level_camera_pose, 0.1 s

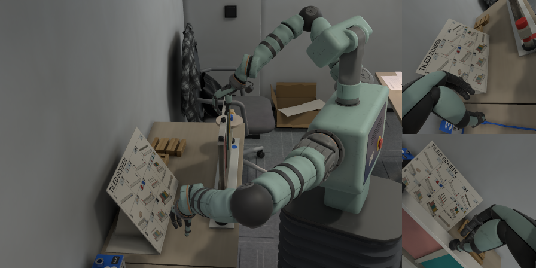R 44 792 1551, -1 100 1, -100 -1 9, 8, tips 11 26 106, 18 46 104, 3 47 106. L -96 944 1098, 0 100 0, 56 0 -83, 34, tips 13 -16 105, 20 -63 105, 5 -63 105. Base. Camera 1146, -2 49 87, 100 4 0
R511698638499600501400499509008t500500500i500500500m500500500 L476736524500600500556500417034t500500500i500500500m500500500 B500500500

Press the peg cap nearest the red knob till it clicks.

R511696638499600501400498509003t501505498i500501502 L476736524500600500556500417035i500499500
